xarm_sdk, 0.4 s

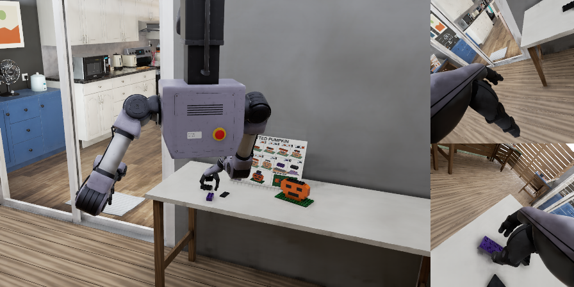R 540 -163 64, 0 0 -100, 40 92 -1, 44, tips 15 18 124, 23 77 125, 5 76 125, -11 40 66, -27 38 60. L 330 350 148, 0 0 -100, -100 0 0, 96, tips 15 12 123, 26 -105 124, 5 -106 125, -16 -106 122, -40 -102 103. Base. Camera -1376 263 929, 93 -22 -30, -22 -98 2
right.set_servo_cartesian([539.5, -162.6, 63.7, -179.6, -0.2, 156.6])
right.set_gripper_position(388)
right.move_thumb(15.0, 17.6, 124.3)
right.move_index(23.2, 76.6, 125.4)
right.move_middle(5.0, 76.3, 125.2)
right.move_ring(-11.3, 40.1, 66.3)
right.move_little(-27.1, 37.7, 59.6)
left.set_servo_cartesian([330.0, 349.9, 148.0, -180.0, 0.0, -89.9])
left.set_gripper_position(850)
left.move_thumb(15.0, 12.0, 123.1)
left.move_index(25.9, -105.4, 124.4)
left.move_middle(5.0, -106.2, 125.3)
left.move_ring(-16.1, -106.4, 121.7)
left.move_little(-39.7, -102.0, 103.2)
base.move(0.0, 0.0, 0.0)

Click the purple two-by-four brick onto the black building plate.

right.set_servo_cartesian([538.6, -162.9, 46.7, -179.6, -0.2, 156.6])
right.set_gripper_position(387)
right.move_thumb(15.0, 17.4, 124.3)
right.move_index(23.3, 76.7, 125.5)
right.move_middle(5.0, 76.0, 125.3)
right.move_ring(-11.3, 40.0, 66.8)
right.move_little(-27.1, 37.7, 60.4)
left.set_servo_cartesian([330.1, 349.9, 148.1, -180.0, 0.0, -89.9])
left.move_thumb(15.0, 11.9, 123.1)
base.move(0.0, -0.2, 0.0)
